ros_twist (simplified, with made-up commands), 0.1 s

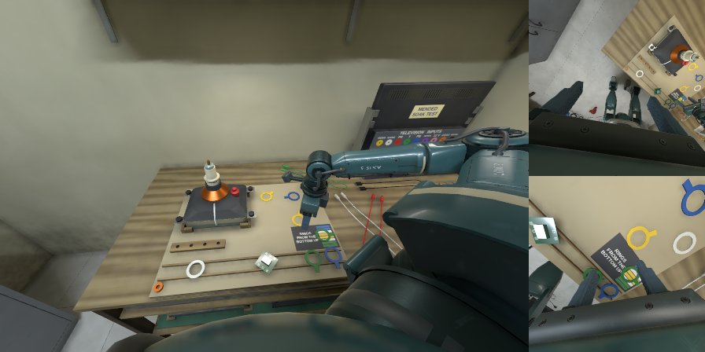R 325 -371 115, 1 0 -100, 59 -81 1, 65. L 500 181 564, 0 0 -100, 0 -100 0, 110. Base. Head -34 39. Camera 100 -49 581, 64 -44 -62, -57 -82 0

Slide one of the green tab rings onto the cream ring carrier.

right_twist: {linear: {x: -0.107, y: -0.135, z: -0.142}, angular: {x: -0.02, y: 0.03, z: 0.06}}
right_gripper: {position: 0.065}
left_twist: {linear: {x: 0.000, y: 0.000, z: 0.000}, angular: {x: 0.00, y: 0.00, z: 0.00}}
left_gripper: {position: 0.110}
cmd_vel: {linear: {x: 0.000, y: 0.000}, angular: {z: 0.00}}
head: {pan: 0.00, tilt: 0.00}
